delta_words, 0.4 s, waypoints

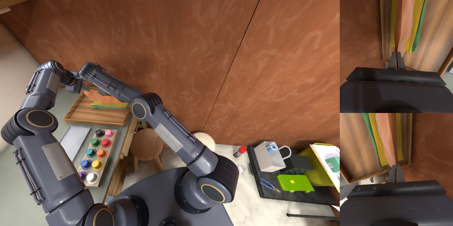R -330 525 560, 5 90 44, 9 -44 89, 2. L -506 524 577, 4 90 44, -9 44 -89, 2. Base. Camera 674, 0 80 60, 100 0 0

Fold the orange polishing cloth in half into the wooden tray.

R down 15 near 15 close 1 L down 20 near 15 tipaway 0 close 2 B500500500
